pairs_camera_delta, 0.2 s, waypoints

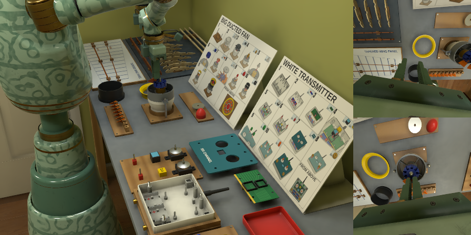R -72 -151 1701, 3 88 48, 35 44 -82, 5. L -113 -290 1868, 4 87 49, 6 48 -87, 28. Base. Camera 859, -3 -87 -49

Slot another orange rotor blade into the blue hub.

R: position x=+1 y=+1 z=+1 grip=+1 | L: position x=+0 y=+0 z=+0
